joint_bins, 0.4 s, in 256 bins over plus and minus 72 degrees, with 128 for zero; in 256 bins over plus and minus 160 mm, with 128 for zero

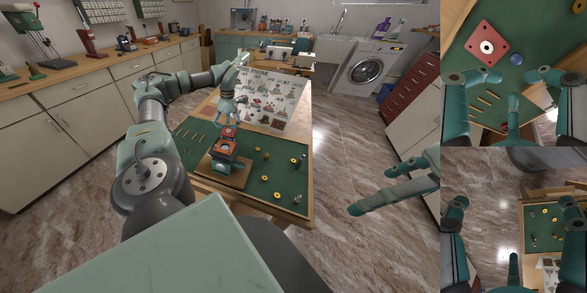R joints 111 14 -77 104 -111 128 140, 383 -2 292, 0 0 -100, 0 100 0, 142, tips 0 -82 147, 71 41 147, -71 41 147. L joints 94 83 -91 93 -123 112 -96, 398 548 104, 0 -5 -100, 36 -93 5, 38, tips 0 27 132, 24 -14 133, -23 -14 132. Torso joints 280. Base. Head 59 45. Camera 67 73 539, 37 61 -70, 85 -52 0

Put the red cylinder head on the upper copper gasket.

128 128 128 128 128 128 128 255 128 128 128 128 128 128 128 128 128 128 118 119 106 132 116 138 68 128 128 128 128 128 128 128 128 128 128 128 128 128 128 128
